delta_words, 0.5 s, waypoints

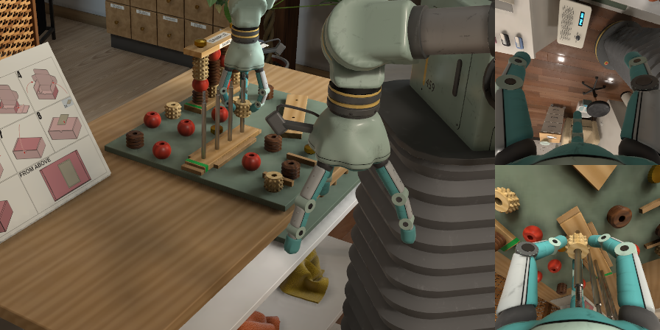R 14 724 1626, 0 100 -1, -2 -1 -100, 38, tips 0 -27 147, 24 13 147, -24 13 147. L 132 516 819, 0 100 0, -19 0 98, 142, tips 0 82 147, 71 -41 147, -71 -41 147. Base. Camera 826, 2 48 88, 100 -3 0

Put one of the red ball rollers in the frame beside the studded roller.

R left 13 up 97 away 3 ccw 3 open 22t500489500i509506500m491506500 L right 0 B500500500
